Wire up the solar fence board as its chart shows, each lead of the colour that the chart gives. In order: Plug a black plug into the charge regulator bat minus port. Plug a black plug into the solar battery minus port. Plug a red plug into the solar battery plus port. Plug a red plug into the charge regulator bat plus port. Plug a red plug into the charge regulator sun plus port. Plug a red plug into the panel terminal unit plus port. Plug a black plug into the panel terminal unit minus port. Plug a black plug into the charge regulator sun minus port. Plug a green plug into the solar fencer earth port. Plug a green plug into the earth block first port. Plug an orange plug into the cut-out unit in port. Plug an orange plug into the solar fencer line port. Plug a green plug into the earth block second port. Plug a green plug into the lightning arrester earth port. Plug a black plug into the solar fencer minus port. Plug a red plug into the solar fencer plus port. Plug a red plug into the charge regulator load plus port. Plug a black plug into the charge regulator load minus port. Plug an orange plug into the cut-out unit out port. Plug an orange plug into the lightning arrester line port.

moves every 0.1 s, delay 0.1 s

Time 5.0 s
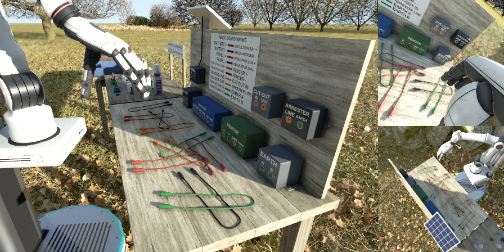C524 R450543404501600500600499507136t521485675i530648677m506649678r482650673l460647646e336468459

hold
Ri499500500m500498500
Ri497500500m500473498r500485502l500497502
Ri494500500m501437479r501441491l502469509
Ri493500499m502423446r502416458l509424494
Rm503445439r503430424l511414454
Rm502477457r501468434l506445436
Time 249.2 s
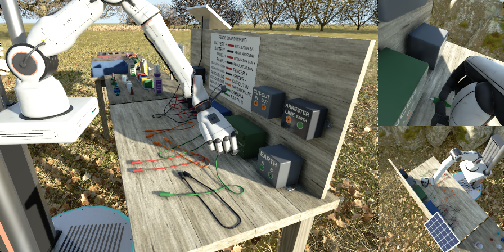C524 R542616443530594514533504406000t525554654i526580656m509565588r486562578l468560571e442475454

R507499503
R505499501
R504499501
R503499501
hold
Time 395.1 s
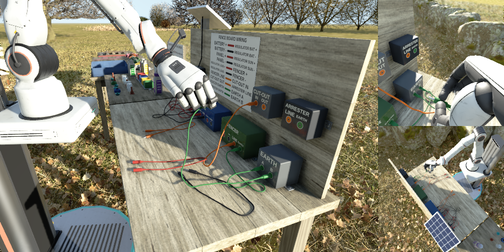C524 R517562420544587521548496412000t525555654i526580656m509565588r485561579l468559572e391442442

R534499459499508502500
R537501461499507503500
R540504465500507503500
R543506469500506503500
R547509475500506503500
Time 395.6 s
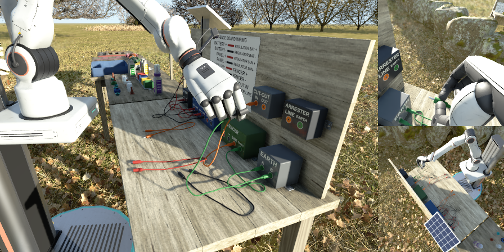C524 R536562399542589517537500407000t525555654i526580656m509565588r485561579l468559572e409449436

R546511483500506503500
R538510491500505503500
R528507497
R513503500499502500500
hold
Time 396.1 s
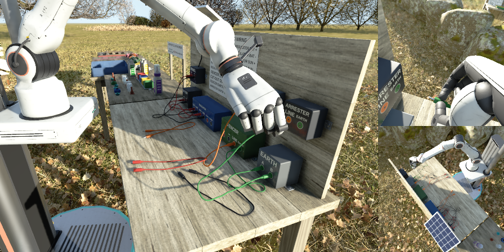C524 R557568390537592515529504404000t525555654i526580656m509565588r485561579l468559572e429462431

R500498500t504522487i505479487
Rt503518490i503483490m500500499r500501499l500501499
R500499500t503514493i503487493m500501498r500502498l500501498
R506499503499497501500t502510495i502490495m500500498r500501498l500501499
R513499506498495503500m501500500r500500499l501500500
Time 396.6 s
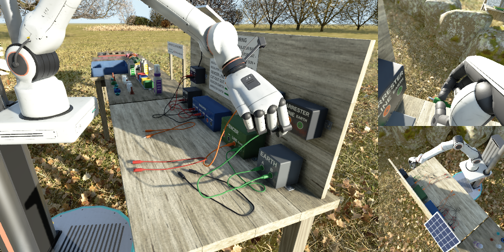C524 R559569390537592514528504404000t525555654i527580656m509565588r486562578l468560571e431463432

R517499507498494505500i501490494m500499501r500499501l501499501
R518499507499494504500
R518498507499497502500
R518498508m500500501l501500501
R515499507
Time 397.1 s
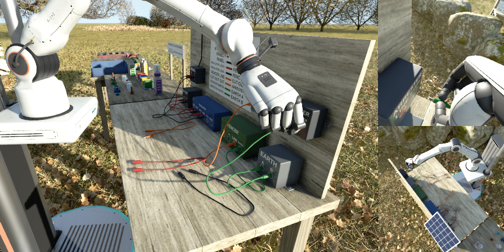C524 R567569394530594515536503407000t525554654i526580656m509564588r486561579l468560571e437470432

R510499504t502513493i502487493
R506499503
R505498502t502511495i502490495
R504498502
R503499502
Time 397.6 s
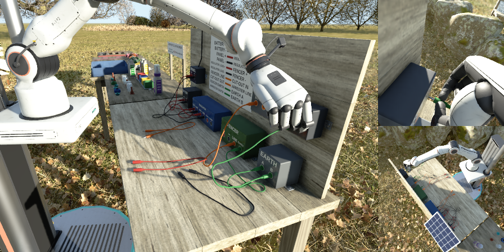C524 R574569396530594515536503407000t525554654i526580656m509564588r486561579l468560572e441474432

hold
hold
R500498501t502512494i502489494
Rt503515492i503486492
Rt503518490i503483490
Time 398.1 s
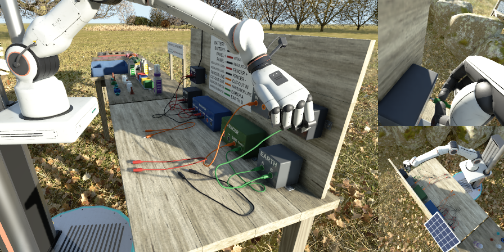C524 R575569396530594515536503407000t525554654i526580656m509564588r486561579l468560572e442475433

R500498500500499500500t504520488i503480488
Rt504523487i503478486
R500498500500499500500t504520488i504481488
R501498502t504523486i503478486
R503498503t505524485i505478485
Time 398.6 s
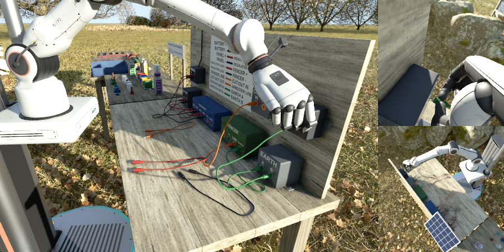C524 R575569396529594515537503407000t525555654i526580656m509564588r486561579l468560572e442475432

R505498504t505524486
R505498505
R505498504
R505498504
hold
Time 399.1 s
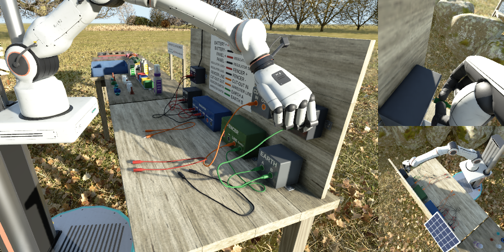C524 R576569397529594515537503407000t524555654i526580656m509564588r486561579l468560572e443477433

hold
hold
hold
R502498502
R503498503
hold
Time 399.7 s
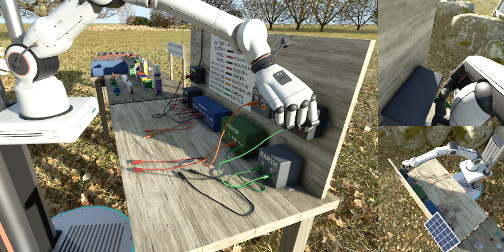C524 R577569397529594515537503407000t524555654i526580656m509564588r486561579l468560572e444477433

hold
R501499501
R500499500
R499500500
hold
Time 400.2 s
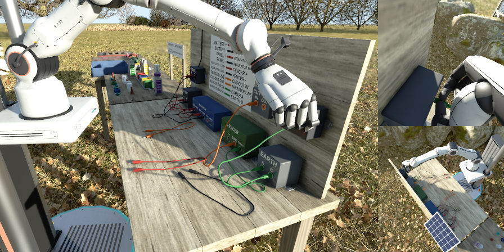C524 R577569397530594515537503407000t524555654i526580656m509564588r486561579l468560572e444477433

hold
R500500500t503512494i503488494
Rt499500500i500499500
Rt500499500i500501500
Rt500498500i499502500
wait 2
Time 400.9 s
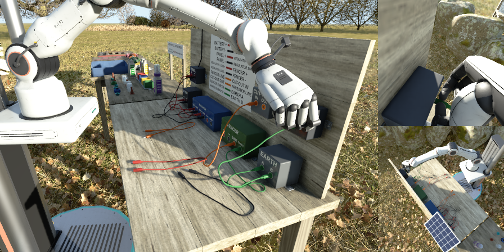C524 R578569397530594515537503407000t524552654i526581656m509564588r486561579l468560572e444477433

Ri500501500
hold
R497499499500500499500
R495498499501500498500
R493497498502500497500
R493498497502500497500
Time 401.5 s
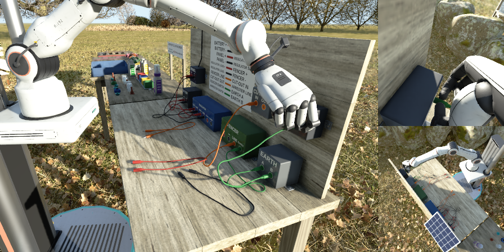C524 R577569397531594516537503407000t525552654i526583657m509564588r486561579l468560572e443476433

R493499497501500497500m500499503r500499502l500499502
R493499498501500497500t500499500m500498509r500498506l500499504
R495499499501500497500m500498510r500498505l500498504
R497499499m500499508l502496505
Rm500500507r500497505l501499504
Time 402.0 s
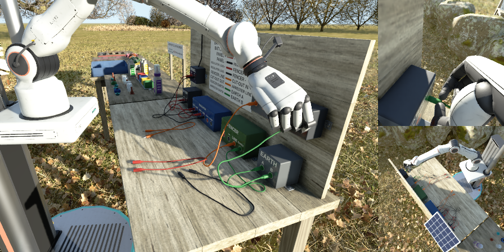C524 R574568396536591518537503407000t525552654i526583657m509562596r486560584l468558575e439472432

Rm500499504r500497505l501500503
Rm500500503r500498505l501500502
Rm500500503r500500503l501500502
Rr500500503l500500502
R498498501r500500503l500500502
